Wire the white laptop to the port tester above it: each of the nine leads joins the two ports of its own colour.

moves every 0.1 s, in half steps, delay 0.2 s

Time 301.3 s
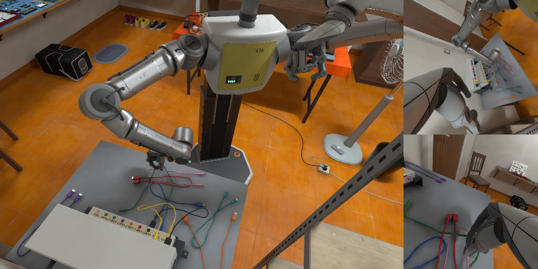C549 R455715386490597478409500541000t519544623i519558624m507548568r488547560e425611378 L571587378510586451599492507017t516473622i517426623m507453580r489456571e672563425

R505452509t503522489i504481488
R505452509t503524488i505479486
R503456508t504527485i505476483
R503464508t504528484i506475482
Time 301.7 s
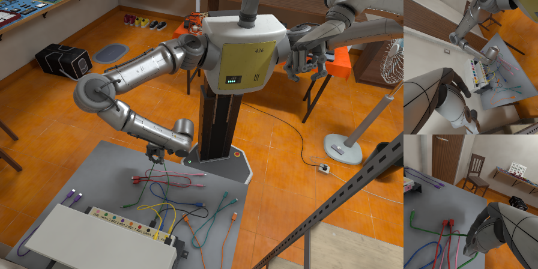C549 R455706388490597478409500541000t519545623i520558624m507548568r488547560e422605381 L571587378510586451599492507017t516473622i517426623m507453580r489456571e672563425

R502478505t504530482i507473479
Rt504530482
Rt504530482
Rt504530482
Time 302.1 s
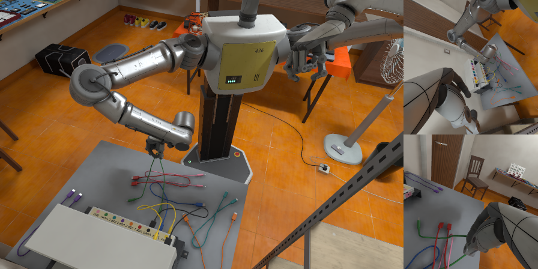C549 R456698389490597478409500541000t519547622i520557623m507548568r488547560e420601383 L571587378510586451599492507017t516473622i517426623m507453580r489456571e672563425

Rt504530482
Rt504530482
R500498504t504530482
Rt504530482
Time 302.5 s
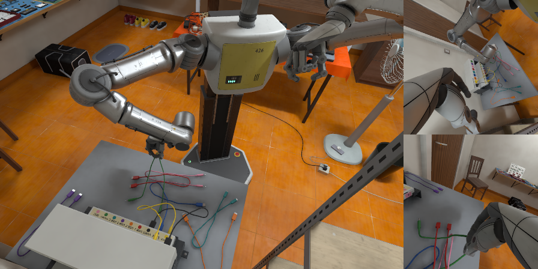C549 R456698389490597478409500541000t519547622i520557623m507548568r488547560e421601383 L571587378510586451599492507017t516473622i517426623m507453580r489456571e672563425

Rt504530482
R499500502t504530482
Rt504530482
R501498503t504530482
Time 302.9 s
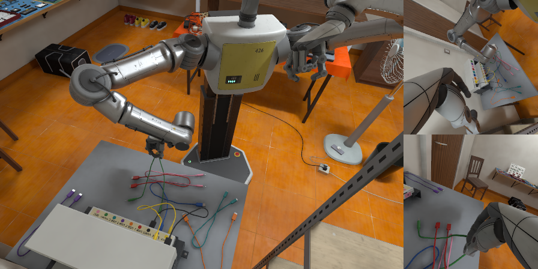C549 R456698389490597478409500541000t519547622i520557623m507548568r488547560e420601383 L571587378510586451599492507017t516473622i517426623m507453580r489456571e672563425

Rt504530483
R501486503500504500500t504530483
R501464503500512500500t504530482
R501440503500522500500t504530482
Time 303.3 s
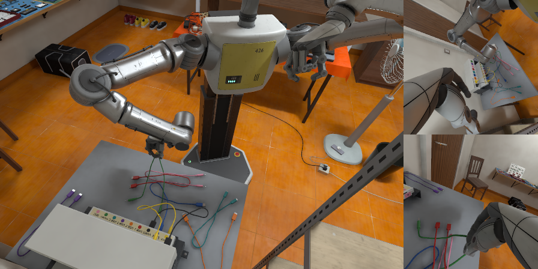C549 R455698389490597478409500541000t519547622i520557623m507548568r488547560e420601383 L571587378510586451599492507017t516473622i517426623m507453580r489456571e672563425

R501424503500528500500t504530482
R499416502500532500500t504530482e480450539
R500412500500534500500t504530482e482448540
R499412497500536500500t504530482
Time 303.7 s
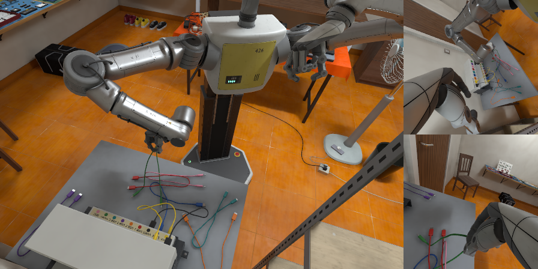C549 R455686389487597480416500555000t519547622i520557623m507548568r488547560e417594388 L571587378510586451599492507017t516473622i517426623m507453580r489456571e672563425

R497412497499536502500t504530482
R496414494499536502500t504530482
R495412491500538500500t504530482
R495412491500540500500t504530482
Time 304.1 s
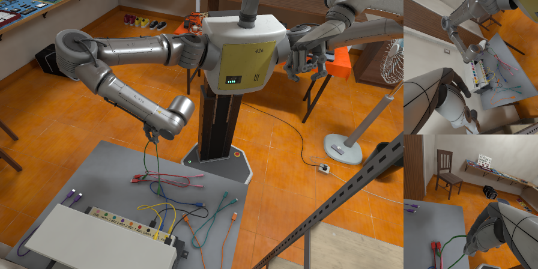C549 R455668389482597484432500574000t519547622i520557623m507548568r488547560e412585397 L571587378510586451599492507017t516473622i517426623m507453580r489456571e672563425

R496412489499540502500t504530482
R496412489499540502500t504530482
R496414489502540501500t504530482
R495422491500536500500t504530482e499476522
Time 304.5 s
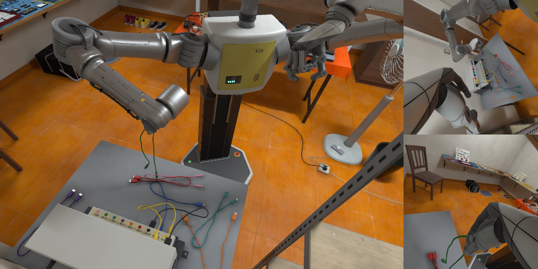C549 R453650387479597489455500589000t519547622i520557623m507548568r488547560e408580406 L571587378510586451599492507017t516473622i517426623m507453580r489456571e672563425

R494436493499528502500t504530482e503470517
R497456497499520502500t504530482e507472510
Rt504530482
R502494501t504530482
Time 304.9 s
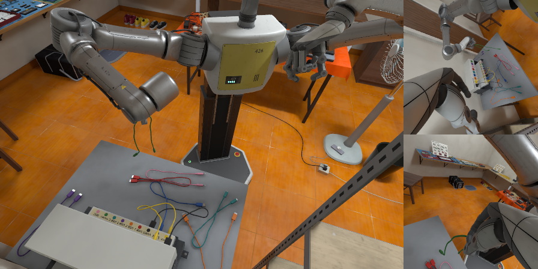C549 R452636385477597494477500597000t519547622i520557623m507548568r488547560e407576411 L571587378510586451599492507017t516473622i517426623m507453580r489456571e672563425

Rt504530482
Rt504530482
Rt504530482
Rt504530482
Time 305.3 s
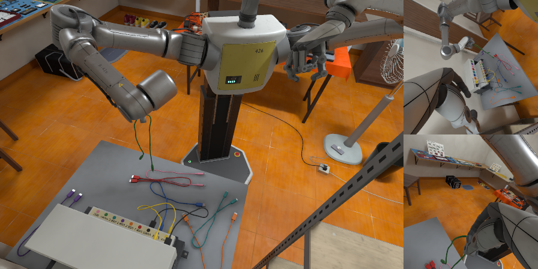C549 R452635384477597495479500598000t519547622i520557623m507548568r488547560e408574412 L571587378510586451599492507017t516473622i517426623m507453580r489456571e672563425

Rt504530482
Rt504530482
Rt504530482
Rt504530482
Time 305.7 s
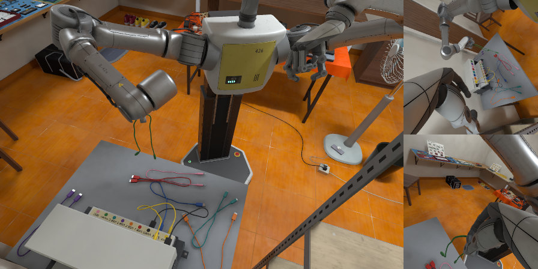C549 R452635384477597495479500598000t519547622i520557623m507548568r488547560e408574412 L571587378510586451599492507017t516473622i517426623m507453580r489456571e672563425

Rt504530482
Rt504530482
Rt504530482
Rt504530482
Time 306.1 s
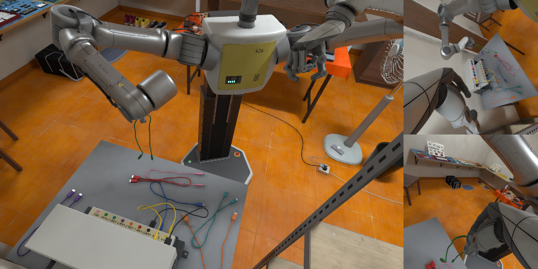C549 R452635384477597495479500598000t519547622i520557623m507548568r488547560e408574412 L571587378510586451599492507017t516473622i517426623m507453580r489456571e672563425

Rt504530482
Rt504530482
Rt504530482
Rt504530482
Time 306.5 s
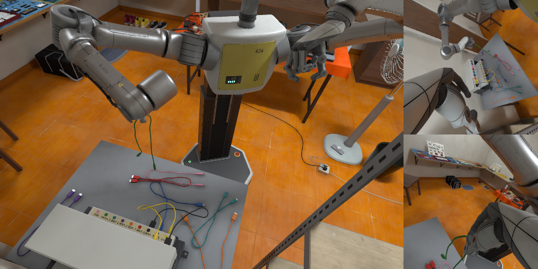C549 R452635384477597495479500598000t519547622i520557623m507548568r488547560e408574412 L571587378510586451599492507017t516473622i517426623m507453580r489456571e672563425

Rt504530482
Rt504530482
Rt504530482
Rt504530482
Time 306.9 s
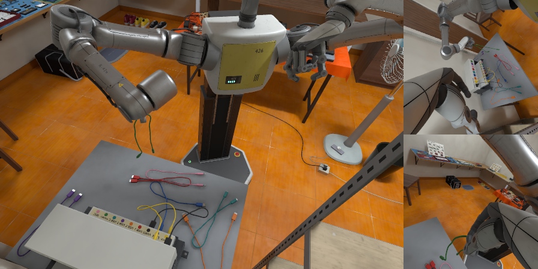C549 R452635384477597495479500598000t519547622i520557623m507548568r488547560e408574412 L571587378510586451599492507017t516473622i517426623m507453580r489456571e672563425

Rt504530482
Rt504530482
Rt504530482
Rt504530482
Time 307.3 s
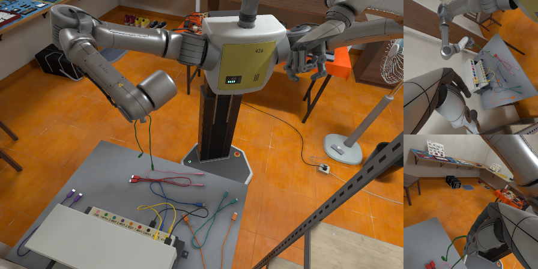C549 R452635384477597495479500598000t519547622i520557623m507548568r488547560e408574412 L571587378510586451599492507017t516473622i517426623m507453580r489456571e672563425

Rt504530482
Rt504530482
Rt504530482
Rt504530482
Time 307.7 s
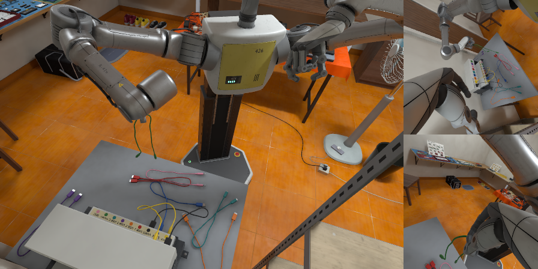C549 R452635384477597495479500598000t519547622i520557623m507548568r488547560e408574412 L571587378510586451599492507017t516473622i517426623m507453580r489456571e672563425

Rt504530482
Rt504530482
Rt504530482
Rt504530482
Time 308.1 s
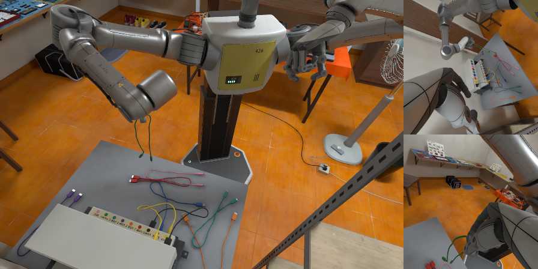C549 R452635384477597495479500598000t519547622i520557623m507548568r488547560e408574412 L571587378510586451599492507017t516473622i517426623m507453580r489456571e672563425

Rt504530482
Rt504530482
Rt504530482
Rt504530482
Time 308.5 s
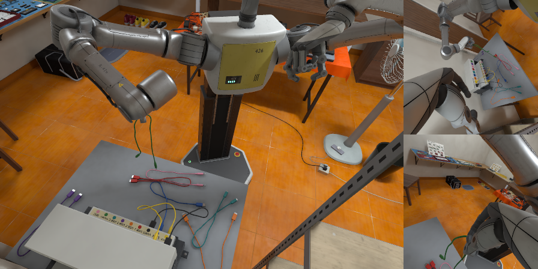C549 R452635384477597495479500598000t519547622i520557623m507548568r488547560e408574412 L571587378510586451599492507017t516473622i517426623m507453580r489456571e672563425

Rt504530482
Rt504530482
Rt504530482
Rt504530482
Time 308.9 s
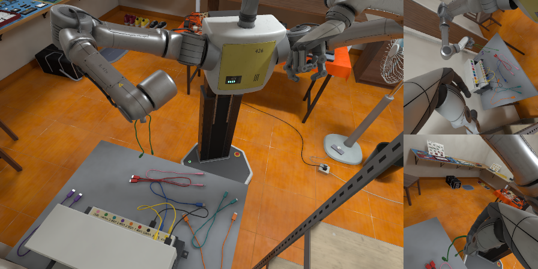C549 R452635384477597495479500598000t519547622i520557623m507548568r488547560e408574412 L571587378510586451599492507017t516473622i517426623m507453580r489456571e672563425

Rt504530482
Rt504530482
Rt504530482
Rt504530482
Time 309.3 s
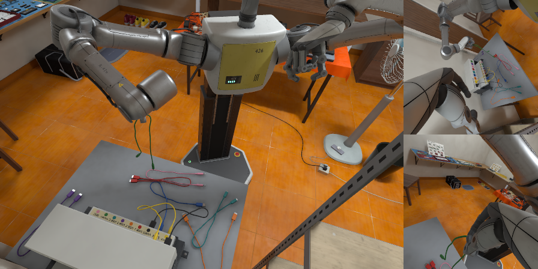C549 R452635384477597495479500598000t519547622i520557623m507548568r488547560e408574412 L571587378510586451599492507017t516473622i517426623m507453580r489456571e672563425

Rt504530482
Rt504530482
Rt504530482
Rt504530482
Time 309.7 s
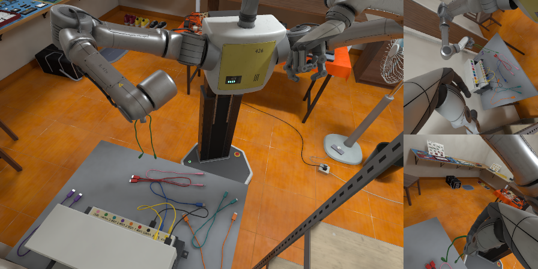C549 R452635384477597495479500598000t519547622i520557623m507548568r488547560e408574412 L571587378510586451599492507017t516473622i517426623m507453580r489456571e672563425

Rt504530482
Rt504530482
Rt504530482
Rt504530482
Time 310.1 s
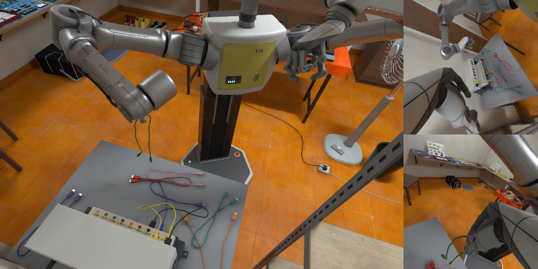C549 R452635384477597495479500598000t519547622i520557623m507548568r488547560e408574412 L571587378510586451599492507017t516473622i517426623m507453580r489456571e672563425

Rt504530482
Rt504530482
Rt504530482
Rt504530482
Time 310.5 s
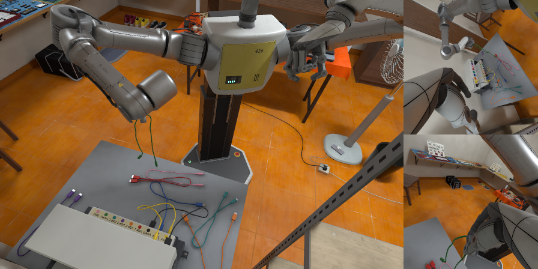C549 R452635384477597495479500598000t519547622i520557623m507548568r488547560e408574412 L571587378510586451599492507017t516473622i517426623m507453580r489456571e672563425

Rt504530482
Rt504530482
Rt504530482
Rt504530482
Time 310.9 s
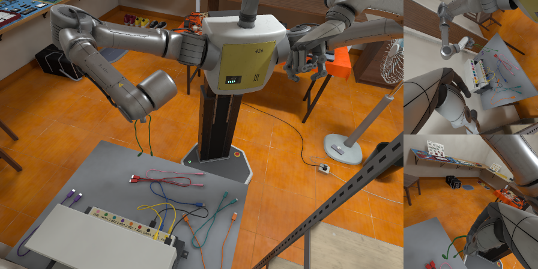C549 R452635384477597495479500598000t519547622i520557623m507548568r488547560e408574412 L571587378510586451599492507017t516473622i517426623m507453580r489456571e672563425

Rt504530482
Rt504530482
Rt504530482
Rt504530482
